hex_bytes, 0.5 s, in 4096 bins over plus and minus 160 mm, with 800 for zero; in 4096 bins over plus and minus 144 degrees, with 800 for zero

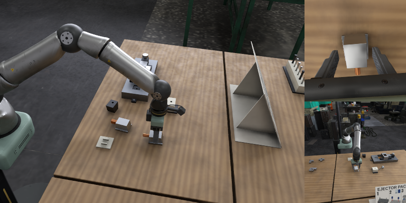R 61 823 785, 0 100 0, -10 0 -99, 62. Base. Camera 1713, 3 64 77, 100 -5 0

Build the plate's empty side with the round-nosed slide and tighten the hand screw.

800804837800800800CC3800800800
